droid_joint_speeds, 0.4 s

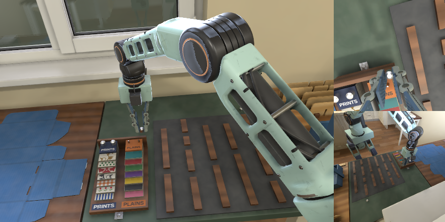R joints -15 52 -4 64 3 62 30, 657 134 106, 3 -1 -100, -34 -94 0, 15. Torso joints 302. Camera -15 299 703, 73 -28 -62, -40 -91 -5

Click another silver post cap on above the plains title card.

[-0.19, 0.02, 0.00, 0.01, -0.01, -0.02, 0.20, 0.94, 0.000]
